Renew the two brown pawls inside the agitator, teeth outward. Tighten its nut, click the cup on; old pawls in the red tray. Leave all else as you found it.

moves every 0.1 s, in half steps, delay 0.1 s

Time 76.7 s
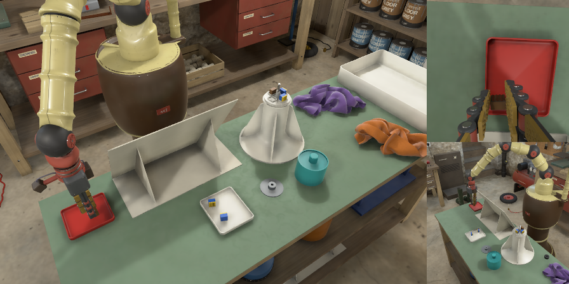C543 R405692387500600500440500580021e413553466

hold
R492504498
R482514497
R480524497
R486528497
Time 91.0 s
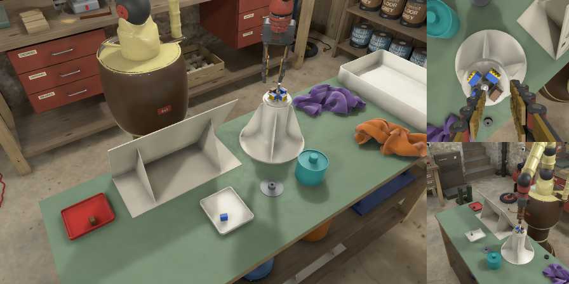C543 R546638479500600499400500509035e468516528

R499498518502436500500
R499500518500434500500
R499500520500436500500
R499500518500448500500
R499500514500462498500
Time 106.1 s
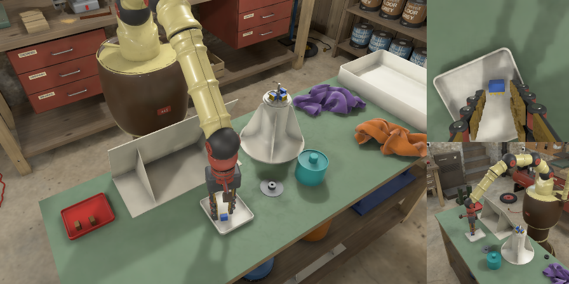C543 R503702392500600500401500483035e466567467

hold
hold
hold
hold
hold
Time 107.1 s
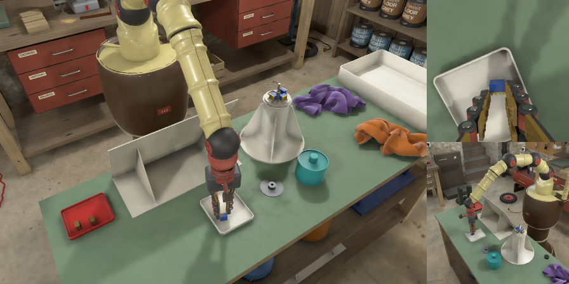C543 R503701392500600500401500483021e466566468

R510440504
R522424509500498500500
R533410521500496500500
R540404536500494500500
R540406550502492500500
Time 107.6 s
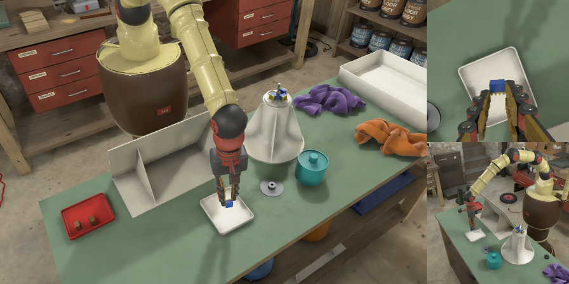C543 R508683394500600499402500481021e466555473

R541414562502492500500
R541420568502492502500
R542426576502492500500
R540432582502490500500
R538438586502490500500
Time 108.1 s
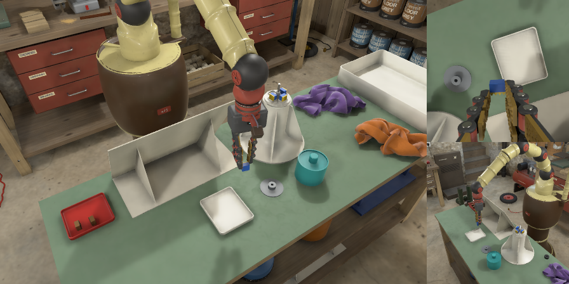C543 R520661410500600499404500474021e468539488

R538442588502490500500
R536446590502488500500
R536448592502488500500
R534452597502486500500
R535456599502486500500
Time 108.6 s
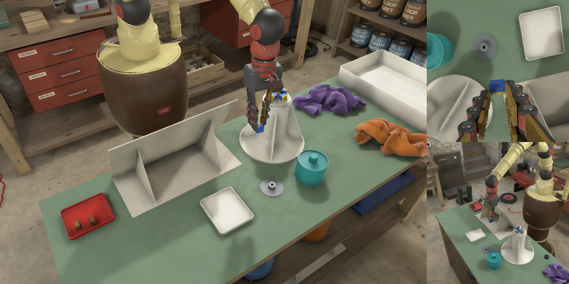C543 R531646434500600498407500464021e468526505

R533458599502486500500
R533460601502486500500
R533466603502484500500
R531470603502484500500
R527474599502484500500
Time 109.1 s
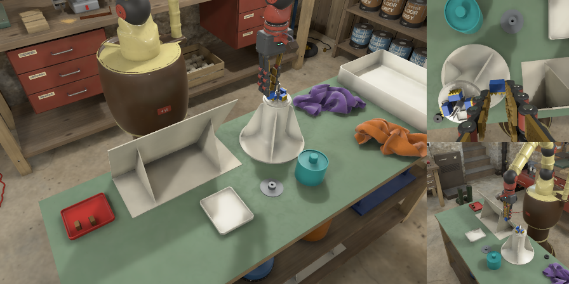C543 R541635461500600498413499451021e467518521

R522480591502484500500
R516492577504486500500
R509504560504490500500
R500524536502494500500
R497540516
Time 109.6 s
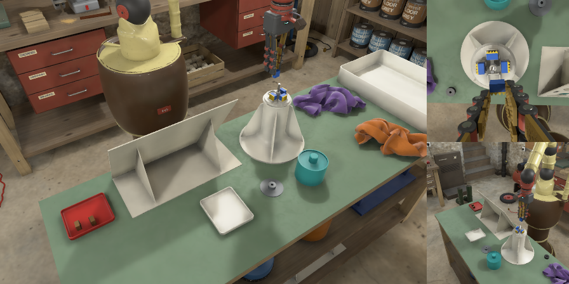C543 R547632484500600499420500441021e466514531

R496544504
R496538500
R496528502
R496518502
R496506502
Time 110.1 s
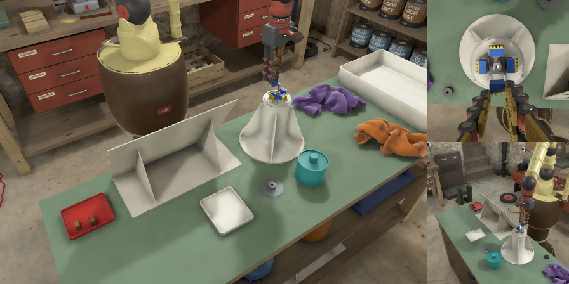C543 R547643486500600500420500440021e469517529

hold
hold
hold
R498502500
R498506500
R496508500
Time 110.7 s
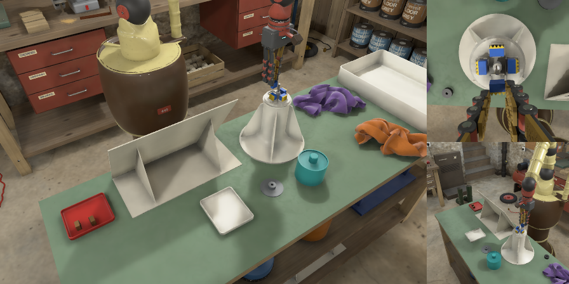C543 R547645486500600500420500440021e470518529

R496506500
R496506500
R496504500
R498506500
R498506502
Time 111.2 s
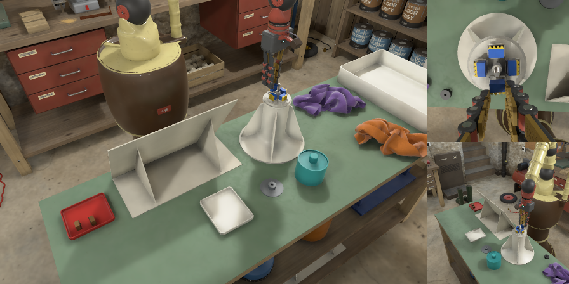C543 R547648486500600500420500440021e471518529

R496506502
R496506500
R496506500
R498506500
R496506502
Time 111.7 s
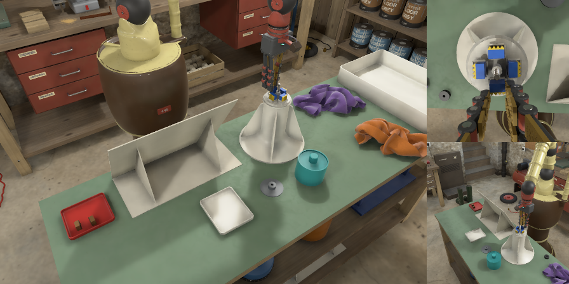C543 R547650486500600500420500440021e472519528

R498508500
hold
Re512498495
hold
hold
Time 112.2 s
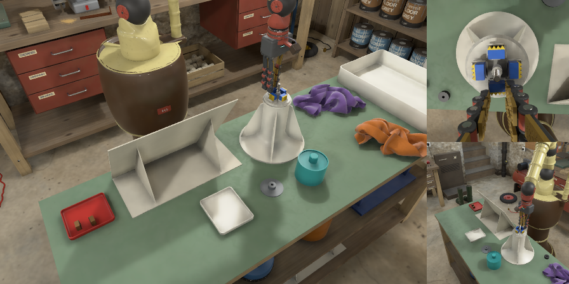C543 R547652486500600500420500440021e473520527

R498496500
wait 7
R496496500500500500514
hold
hold
hold
hold
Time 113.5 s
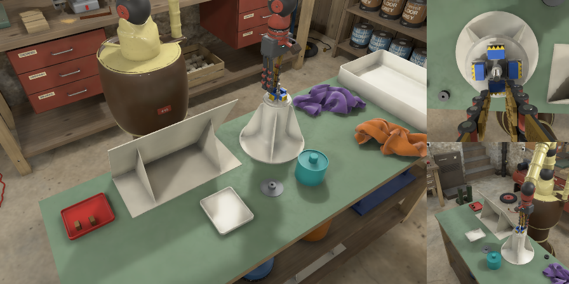C543 R547651486500600500420500440022e473520527

hold
hold
hold
hold
R498488502
R498472502500500498513
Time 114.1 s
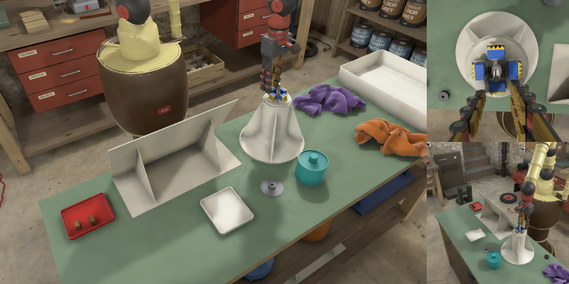C543 R547651486500600500420500440035e473520527

R498450500500502498500
R496432500
R495432488500508500500
R497444468500518500500
R497470438500530502500
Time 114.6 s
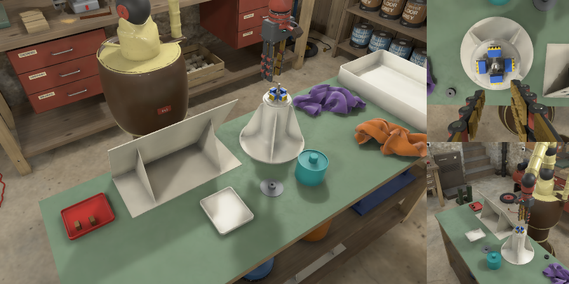C543 R547637484501600499417500444040e467515530

R496494412500544502500
R495516400500556500500
R495530400498562500500
R494536406498566500500
R494542412498568498500
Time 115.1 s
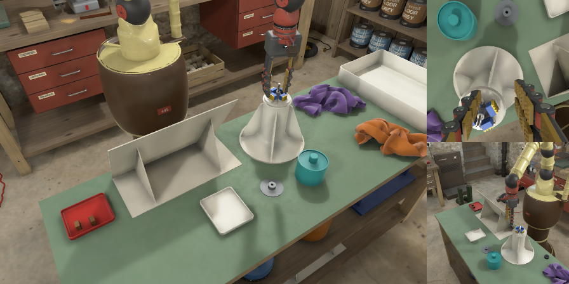C543 R546641457500600500400500495048e473523515

R494546420498568498500
R495552424498568500500
R497556428498568500500
R497562432498570500500
R497568436496570500500
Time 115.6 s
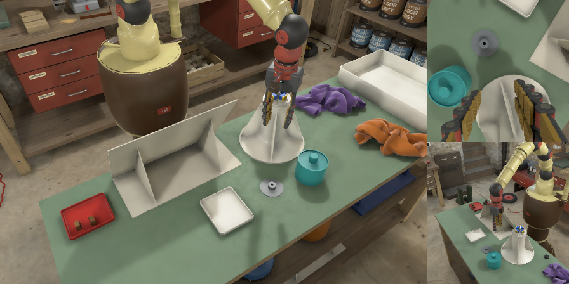C543 R546655438500600501414499550048e478533503

R495576438496568500500
R496586446498566498500
R496594454498562498500
R496592466498554498500
R497582478498542498500
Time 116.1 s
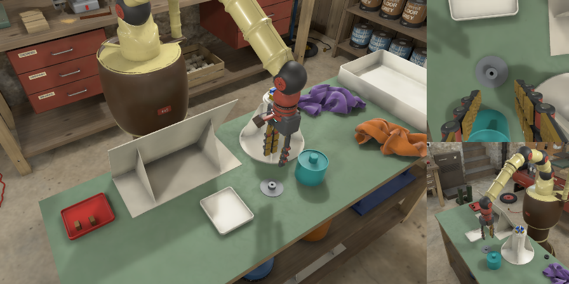C543 R545678422500600501459499591048e484550489

R497566488496530498500
R498550498498520500500
R498534502498510500500
R498522500
R496510502
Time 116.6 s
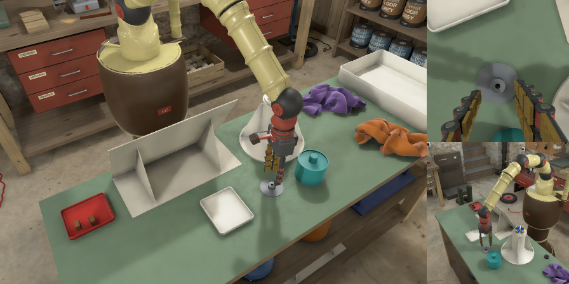C543 R545693420500600500479500598048e487562484

R496502502
hold
hold
R498512500
R498528500
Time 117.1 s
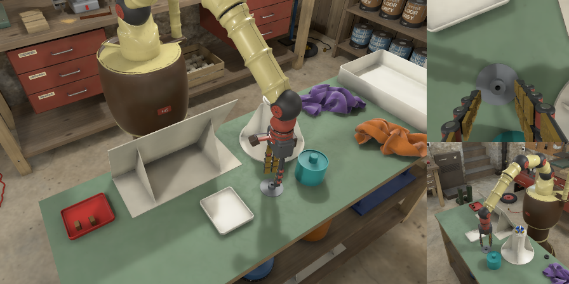C543 R545695420500600499479501598048e488563484

R496536502
R498532500
R498524500
R498514502
R496504502
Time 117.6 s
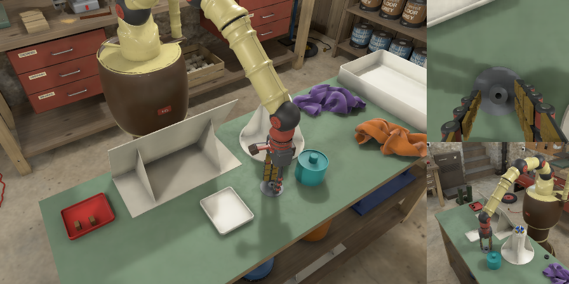C543 R545704420500600499479501598048e489568482

hold
hold
R498496500500500498460
R498498500500500500460
R498496502500500500460
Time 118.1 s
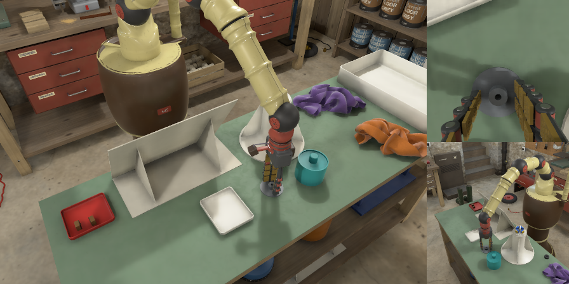C543 R545705420500600499479501598048e489569482

R498496502
hold
R496496500500500500460
R498496500500500500464
hold
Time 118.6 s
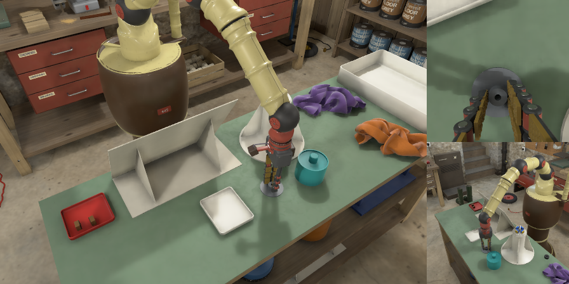C543 R545705420500600499479501598025e489569482

hold
R496496502
hold
hold
hold
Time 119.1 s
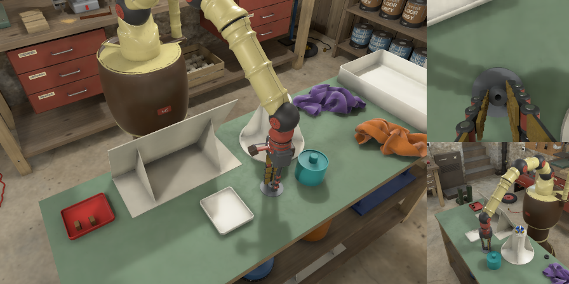C543 R545705420500600499479501598024e489569482

hold
R498480500
R498458502
R498428506500498500500
R499406512500496500500
R499394522500494500500
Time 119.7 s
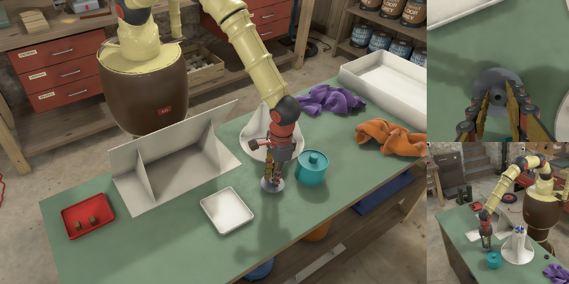C543 R545697420500600499478501598024e488563484

R502392534502490500500
R502394544502490502500
R504398552502490502500
R505404562502488500500
R505408568502488500500
